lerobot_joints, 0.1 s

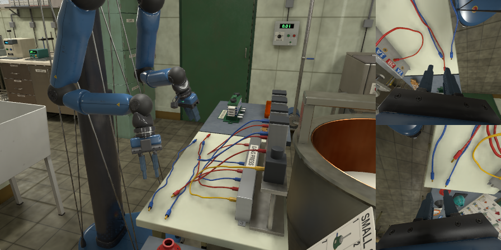R joints 2 -32 127 -17 -79 62, 292 -289 120, 25 -30 -92, 88 46 9, 27. L joints -37 -25 129 -24 -101 96, 297 163 157, 26 30 -92, -89 44 -11, 27. Torso joints 801. Base. Camera 639 -951 584, -29 88 -37, 95 32 0
{"right_j1.pos": 2.3, "right_j2.pos": -32.4, "right_j3.pos": 126.6, "right_j4.pos": -17.3, "right_j5.pos": -79.0, "right_j6.pos": 62.0, "right_grip.pos": 29, "left_j1.pos": -36.7, "left_j2.pos": -24.8, "left_j3.pos": 129.0, "left_j4.pos": -23.7, "left_j5.pos": -101.2, "left_j6.pos": 96.4, "left_grip.pos": 29, "t1.pos": 800.9, "forward.pos": 0.0, "left.pos": 0.0, "turn_left.pos": 0.0}

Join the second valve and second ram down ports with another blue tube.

{"right_j1.pos": 0.1, "right_j2.pos": -30.5, "right_j3.pos": 121.5, "right_j4.pos": -19.8, "right_j5.pos": -80.6, "right_j6.pos": 71.1, "right_grip.pos": 29, "left_j1.pos": -29.3, "left_j2.pos": -27.0, "left_j3.pos": 125.3, "left_j4.pos": -23.0, "left_j5.pos": -97.9, "left_j6.pos": 97.2, "left_grip.pos": 29, "t1.pos": 800.8, "forward.pos": 0.0, "left.pos": 0.0, "turn_left.pos": 0.0}
